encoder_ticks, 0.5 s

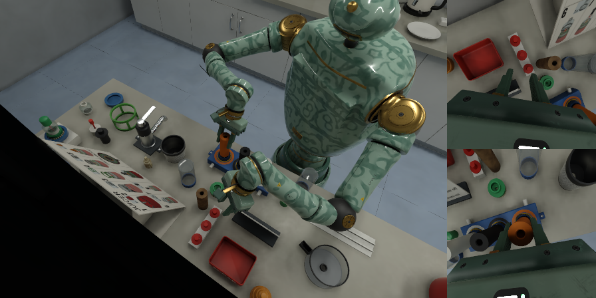R joints 76 32 -75 122 93 -112 -83, 456 -76 138, 32 14 -94, 39 -92 0, 38. L joints 61 23 -40 99 88 -130 -99, 584 154 163, 37 -8 -93, -17 -99 2, 36. Torso joints 286. Base. Camera 743 398 898, -29 -48 -82, -88 48 3
2914,2418,1197,3438,3105,773,1101,38,2744,2314,1591,3173,3049,572,926,36,286,0,0,2048

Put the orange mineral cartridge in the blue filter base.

2880,2416,1206,3430,3081,777,1085,28,2742,2313,1592,3172,3046,574,924,36,287,0,0,2048
